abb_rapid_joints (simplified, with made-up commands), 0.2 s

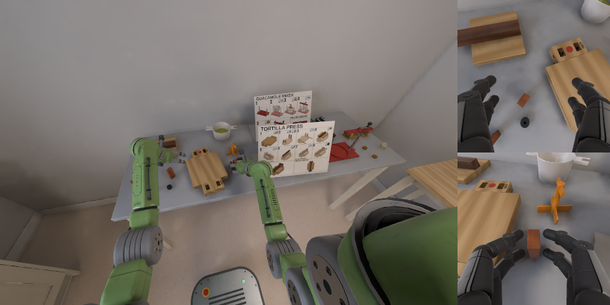R joints 6 -5 23 88 41 -70 82, 637 -176 59, 73 24 -64, 32 -95 0, 30, tips 18 -23 146, 18 23 146, -18 23 146, -18 -23 146. L joints 0 2 59 52 36 -98 109, 677 166 143, 52 -11 -85, -21 -98 0, 122, tips 18 69 147, 18 -69 147, -18 -69 147, -18 69 147. Torso joints 756. Base. Camera 111 -17 752, 66 -15 -74, -22 -98 0
T_ROB_R: MoveAbsJ [6.0,-5.2,22.9,87.7,41.0,-70.2,81.7], v10, fine, tool0;
T_ROB_R: g_MoveTo 30.0;
T_ROB_R: Set_thumb [18.4,-23.0,146.2];
T_ROB_R: Set_index [18.4,22.9,146.1];
T_ROB_R: Set_middle [-18.4,22.9,146.1];
T_ROB_R: Set_ring [-18.4,-22.9,146.1];
T_ROB_L: MoveAbsJ [-0.4,1.9,58.5,52.5,35.9,-97.7,109.1], v10, fine, tool0;
T_ROB_L: g_MoveTo 121.9;
T_ROB_L: Set_thumb [18.3,69.2,146.6];
T_ROB_L: Set_index [18.4,-68.7,147.0];
T_ROB_L: Set_middle [-18.4,-68.6,146.9];
T_ROB_L: Set_ring [-18.4,69.2,146.8];
Set_torso [756.1];
Set_base [0.0,0.0,0.0];

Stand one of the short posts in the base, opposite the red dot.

T_ROB_R: MoveAbsJ [6.0,-5.3,22.8,87.7,40.9,-70.0,81.7], v10, fine, tool0;
T_ROB_R: g_MoveTo 30.2;
T_ROB_R: Set_thumb [18.4,-22.1,146.2];
T_ROB_R: Set_index [18.4,22.1,146.2];
T_ROB_R: Set_middle [-18.4,22.1,146.2];
T_ROB_R: Set_ring [-18.4,-22.1,146.1];
T_ROB_L: MoveAbsJ [-0.4,2.0,58.5,52.4,35.9,-97.6,109.0], v10, fine, tool0;
T_ROB_L: g_MoveTo 122.0;
T_ROB_L: Set_thumb [18.3,69.1,146.6];
T_ROB_L: Set_index [18.4,-68.8,146.9];
T_ROB_L: Set_middle [-18.4,-68.7,146.8];
T_ROB_L: Set_ring [-18.4,69.3,146.8];
Set_base [-0.1,-0.1,0.0];
